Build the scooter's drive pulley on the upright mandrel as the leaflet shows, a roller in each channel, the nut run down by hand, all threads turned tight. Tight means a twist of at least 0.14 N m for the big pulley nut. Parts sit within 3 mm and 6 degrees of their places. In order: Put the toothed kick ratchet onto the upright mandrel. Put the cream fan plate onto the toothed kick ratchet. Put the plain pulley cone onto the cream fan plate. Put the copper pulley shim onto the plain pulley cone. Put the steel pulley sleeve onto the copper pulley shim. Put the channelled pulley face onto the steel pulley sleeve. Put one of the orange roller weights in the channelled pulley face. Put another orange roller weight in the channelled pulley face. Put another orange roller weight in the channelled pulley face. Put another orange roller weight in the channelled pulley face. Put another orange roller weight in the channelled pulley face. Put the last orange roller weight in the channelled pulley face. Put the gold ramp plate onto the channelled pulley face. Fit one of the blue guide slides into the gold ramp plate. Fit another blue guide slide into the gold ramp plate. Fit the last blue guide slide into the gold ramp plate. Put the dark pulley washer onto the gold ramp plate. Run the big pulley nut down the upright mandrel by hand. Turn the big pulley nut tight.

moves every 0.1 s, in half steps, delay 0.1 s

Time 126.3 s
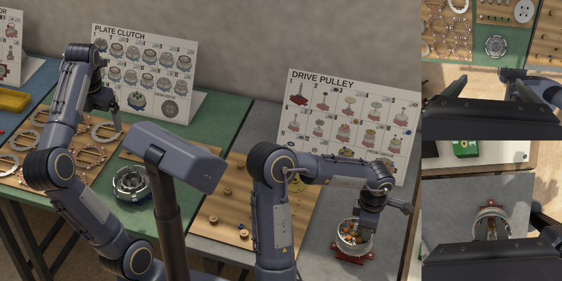C544 R587836493500600500465500406015e519742474 L407773548500600500593500462110e395736474

hold
hold
hold
hold
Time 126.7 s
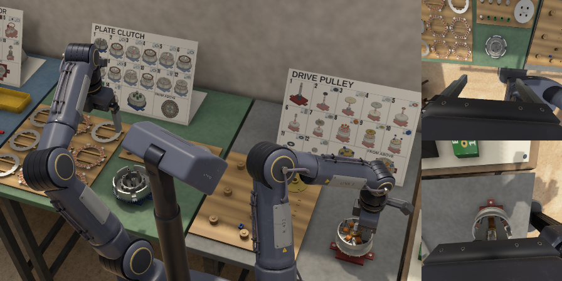C544 R587836493500600500465500406015e519742474 L407773548500600500593500462110e395736474

hold
hold
R500484497
R500464497
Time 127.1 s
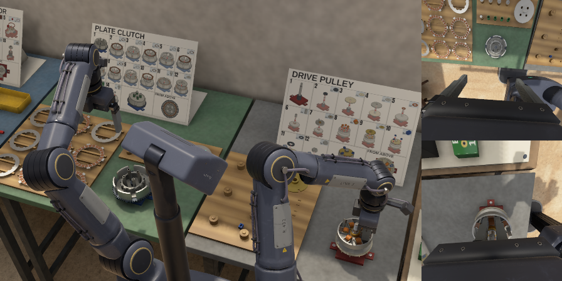C544 R587836492500600500465500406015e519742474 L407773548500600500593500462110e395736474

R499436498
R494424505500500500540
R477448539500500500540
R456482573500498500540
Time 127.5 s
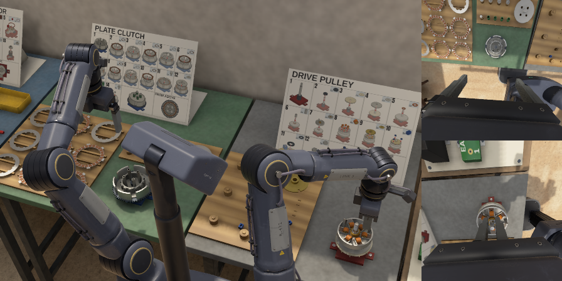C544 R586823494500600500465500406015e516740470 L407773548500600500593500462110e395736474

R445506595498498501540
R445518592500498500540e468532543
R445524592501498502540e469534545
R445528592501498502540
